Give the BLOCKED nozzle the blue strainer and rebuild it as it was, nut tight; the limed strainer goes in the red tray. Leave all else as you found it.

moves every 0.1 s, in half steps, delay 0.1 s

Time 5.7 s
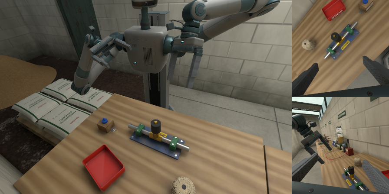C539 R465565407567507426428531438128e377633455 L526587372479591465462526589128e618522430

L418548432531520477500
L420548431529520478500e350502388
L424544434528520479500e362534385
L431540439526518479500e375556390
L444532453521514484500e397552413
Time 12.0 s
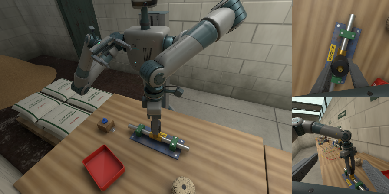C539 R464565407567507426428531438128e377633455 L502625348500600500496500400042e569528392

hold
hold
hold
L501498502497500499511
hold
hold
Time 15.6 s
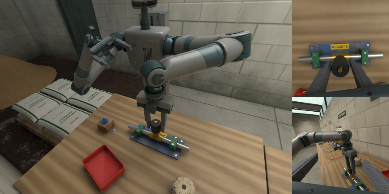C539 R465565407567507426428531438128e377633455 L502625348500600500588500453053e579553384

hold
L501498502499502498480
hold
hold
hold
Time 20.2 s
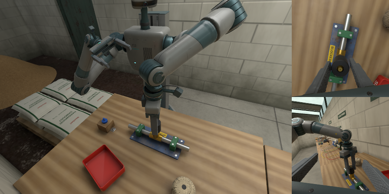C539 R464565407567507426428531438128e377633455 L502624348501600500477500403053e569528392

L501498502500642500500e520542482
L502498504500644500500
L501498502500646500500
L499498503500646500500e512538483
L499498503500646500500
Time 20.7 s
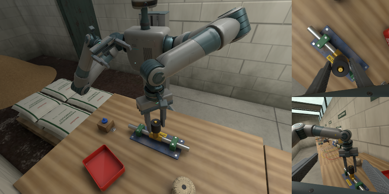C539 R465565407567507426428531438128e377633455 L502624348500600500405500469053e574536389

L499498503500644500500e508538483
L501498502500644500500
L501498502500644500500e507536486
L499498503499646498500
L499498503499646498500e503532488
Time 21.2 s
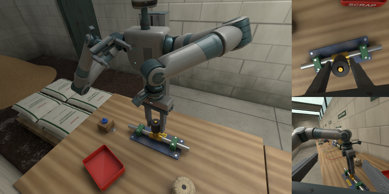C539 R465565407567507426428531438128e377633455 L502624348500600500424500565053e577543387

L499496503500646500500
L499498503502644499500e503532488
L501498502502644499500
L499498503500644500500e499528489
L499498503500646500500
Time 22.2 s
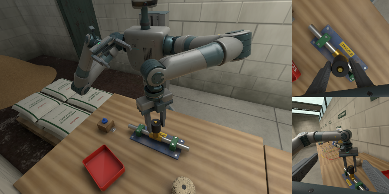C539 R465565407567507426428531438128e377633455 L502624348500600499593500536053e579552384

L499498503502644499500
L501498502502644499500e497518493
L501498502500616500500
L501498502500572500500
hold
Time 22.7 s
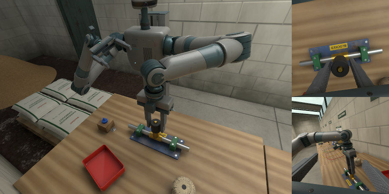C539 R465565407567507426428531438128e377633455 L502624348500600500584500445053e579553383

L499498503499510498480
hold
hold
hold
hold
L499498503500470500500e492474506
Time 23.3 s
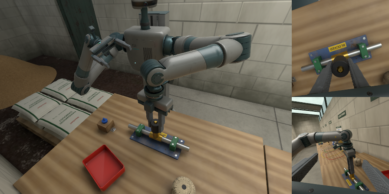C539 R465565407567507426428531438128e377633455 L502624348500600500579500438042e579554383

L499496503500426500500e482444515
L499496503498386501500
L499496503498366501500
L501496502498358501500
L501496502498356501500e486470508
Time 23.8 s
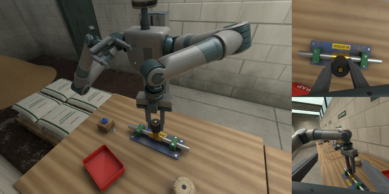C539 R465565407567507426428531438128e377633455 L502624348500600500599500485042e578545386

L501496502498354501500
L501496502498354501500
L501496502498358501500e487480506
L501496502498362501500e488486503
L501496502497362499500
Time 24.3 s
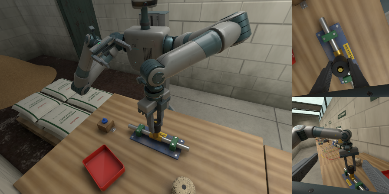C539 R464565407567507426428531438128e377633455 L502624348500600500564500577042e575539388

L501496502497360499500e484476507
L501496502497358499500
L501496502497356499500
L501496502497356499500
L501496502499354498500e472464515
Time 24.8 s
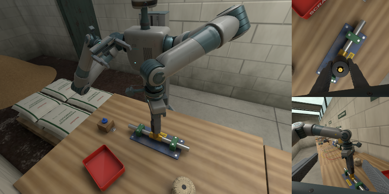C539 R465565407567507426428531438128e377633455 L502624348500600500470500595042e573534390

L502496504499354498500e473470512
L502496504499354498500e479482507
L502496504499356498500e486490502
L502496504499354498500e491498500
L502496504499354498500e492500497
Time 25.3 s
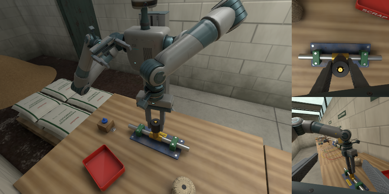C539 R464565407567507426428531438128e377633455 L502624348500600500403500523042e569528393

L502496504499354498500e492502497
L500496504500354500500e492502497
L500496504500354500500e492504497
L499496503500356500500e494504496
L499496503500356500500e494504496
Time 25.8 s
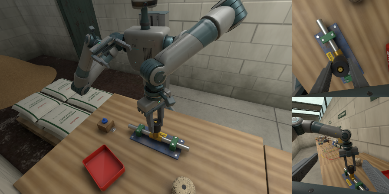C539 R465565407567507426428531438128e377633455 L502623348500600500431500428042e569527393

L499496503500376500500e494504496
L499496503500418500500
hold
hold
hold
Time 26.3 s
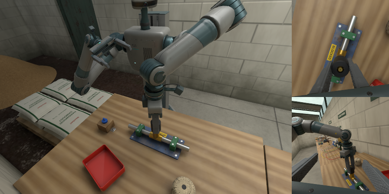C539 R465565407567507426428531438128e377633455 L502623348500600500499500400042e569527393

hold
L499496503500500500511
hold
L501498502500504500500
L501498502500542500500
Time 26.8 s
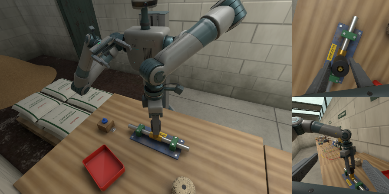C539 R465565407567507426428531438128e377633455 L502623348500600500501500400053e569527393

L501500502500586500500e514530483
L502498504499622498500
L502500504499638498500e521544477
L499498503500642500500
L499498503500644500500
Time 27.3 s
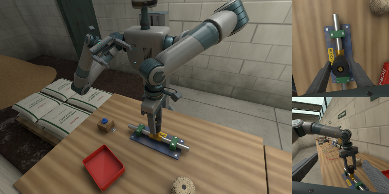C539 R465565407567507426428531438128e377633455 L502623348501600500446500416053e572531391

L501498502500644500500e514540483
L499498503500646500500
L501498502500646500500e510540484
L499498503500646500500
L499498503500644500500e507536486
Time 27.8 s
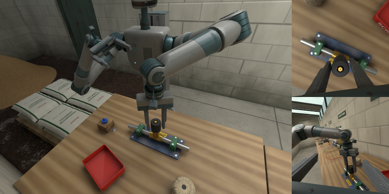C539 R465565407567507426428531438128e377633455 L502623348500600500400500503053e576539388

L499498503499644498500
L499498503499646498500e505534487
L501498502500646500500
L501498502502646499500e503532488
L501498502502644499500
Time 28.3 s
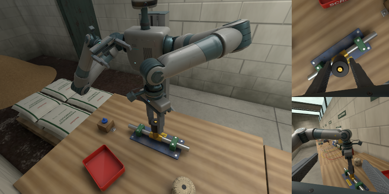C539 R465565407567507426428531438128e377633455 L502623348500600499452501588053e578545386

L499498503500644500500e499526489
L499498503500644500500e499528489
L499498503500646500500
L499498503500646500500e500526491
L501498502499644498500
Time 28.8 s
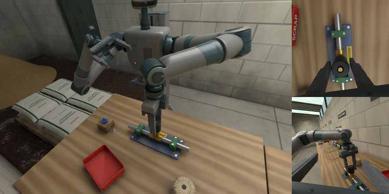C539 R465565407567507426428531438128e377633455 L502623348500600500550500586053e579550384

L499496503499642498500
L499498503499640498500e495500498
L499498503502642499500
L499498503502644499500e496510495
L501498502500642500500
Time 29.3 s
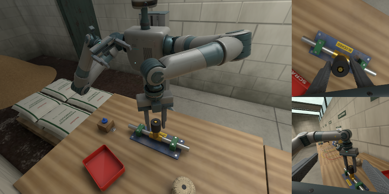C539 R465565407567507426428531438128e377633455 L502623348500600500600500503053e579552384

L501498502500608500500
L501496502499564498500
hold
L497498503500508500480
hold
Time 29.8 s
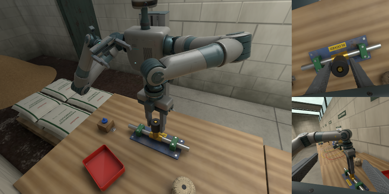C539 R465565407567507426428531438128e377633455 L502623348500600500579499439053e579553383

hold
hold
L499498503500496500500
L499498503500462500500e490470507
L499498503500418500500e485444516
L499498503498380501500
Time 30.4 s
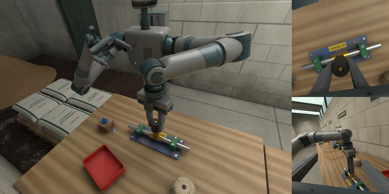C539 R465565407567507426428531438128e377633455 L502623348501600500582499442042e579552384

L499498503498362501500
L501498502498356501500e487468510
L501498502498356501500
L499498503498356501500
L499498503498356501500e486474508
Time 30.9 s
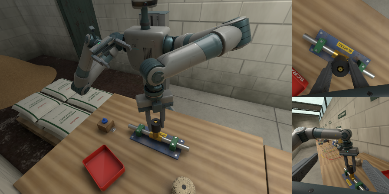C539 R465565407567507426428531438128e377633455 L502623348500600500595499530042e576542387

L499498503498358501500e490480507
L499498503498362501500e491486504
L501498502497362499500
L501498502497360499500e484476507
L501498502497356499500
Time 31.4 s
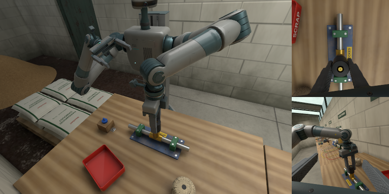C539 R465565407567507426428531438128e377633455 L502623348500600501526499597042e575537389

L501498502497356499500
L501498502497354499500e473466512
L501498502497354499500
L501498502499354498500e473470512
L501498502499356498500e477480508
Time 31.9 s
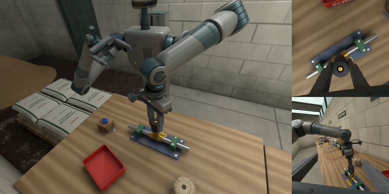C539 R465565407567507426428531438128e377633455 L502623348500600500431499572042e571530392

L501498502499356498500e486492502
L501498502499354498500e490498498
L501498502499354498500e492500497
L501498502499354498500e492502497
L501498502499354498500e492502497
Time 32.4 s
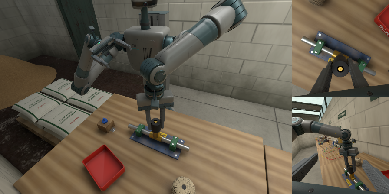C539 R464565407567507426428531438128e377633455 L502623348500600500403500477042e569527393

L501498502499354498500e492502497
L501498502500354500500e492502497
L501498502500356500500e491504495
L501498502500384500500e494504496
L499496503500428500500
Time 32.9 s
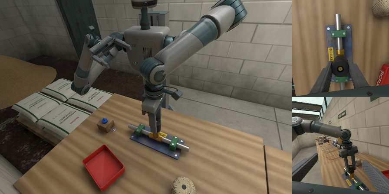C539 R464565407567507426428531438128e377633455 L502623348500600500470500405042e569527393

L499494503
L500492504
hold
hold
hold
